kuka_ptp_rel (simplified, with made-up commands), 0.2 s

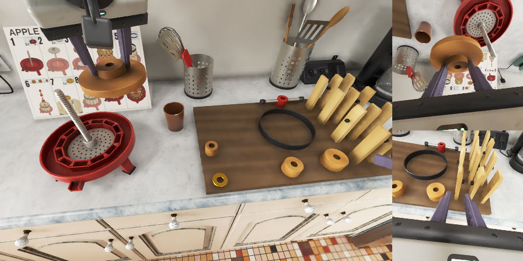R joints -24 34 52 131 67 -77 -13, 402 -456 96, 79 10 -61, 12 -99 0, 34. L joints 134 30 -106 108 -87 94 -77, 493 177 287, 50 30 -81, -52 86 0, 52. Torso joints 385. Base. Head 1 46. Camera 150 1 456, 69 1 -72, 1 -100 0

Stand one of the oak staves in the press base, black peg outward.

R: PTP_REL {A1 -0.05, A2 -0.07, A3 0.07, A4 -0.10, A5 0.07, A6 0.04, A7 -0.17}
L: PTP_REL {A1 1.70, A2 5.60, A3 -2.57, A4 1.85, A5 -0.28, A6 3.68, A7 2.95}
L: GRIP(42.3)
